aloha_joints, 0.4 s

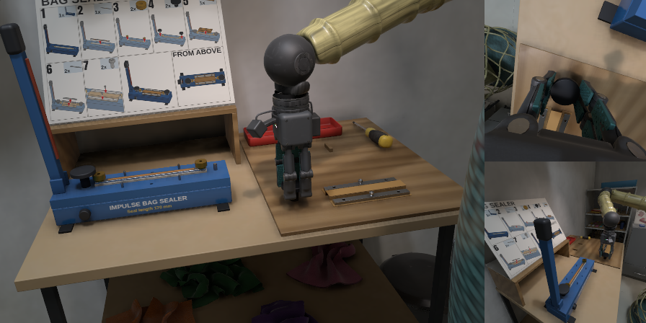R joints 115 52 62 129 -84 -74 20, 564 -182 51, 0 0 -100, 80 -61 0, 44. Torso joints 533. Base. Camera 80 422 435, 66 -64 -40, -72 -69 -7
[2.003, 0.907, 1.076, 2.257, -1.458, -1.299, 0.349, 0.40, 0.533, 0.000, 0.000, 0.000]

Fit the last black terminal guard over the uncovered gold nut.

[2.049, 0.868, 1.145, 2.170, -1.347, -1.368, 0.292, 0.31, 0.533, 0.000, 0.000, 0.000]
